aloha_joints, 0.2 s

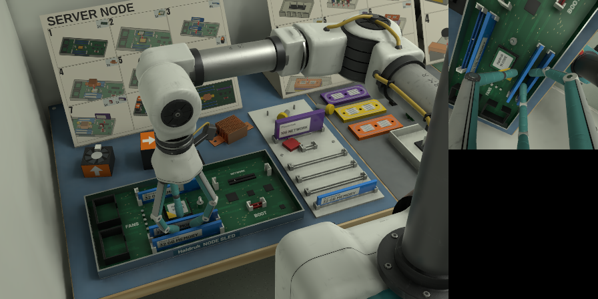R joints 95 7 -87 98 -94 93 91, 412 139 882, 5 0 -100, -100 -1 -5, 25, tips 0 -19 199, 16 9 199, -16 9 200. Torso joints 273. Camera -167 242 1575, 71 -23 -66, -33 -94 -2
[1.663, 0.116, -1.517, 1.716, -1.632, 1.626, 1.583, 0.14, 0.000, -0.019, 0.199, 0.016, 0.009, 0.199, -0.016, 0.009, 0.200, 0.273]

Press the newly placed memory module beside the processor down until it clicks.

[1.663, 0.118, -1.517, 1.715, -1.632, 1.626, 1.580, 0.14, 0.000, -0.019, 0.199, 0.016, 0.010, 0.198, -0.016, 0.009, 0.200, 0.273]
